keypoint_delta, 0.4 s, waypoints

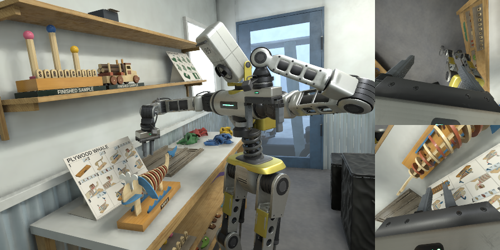R -223 333 1177, -12 98 12, -75 -1 -66, 26. L 227 163 778, 0 100 0, -52 0 86, 110. Base. Camera 553, -2 18 98, 100 9 0

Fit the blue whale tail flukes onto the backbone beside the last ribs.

R510527643523501489508503511 L500500500500500500500500500 B500500500
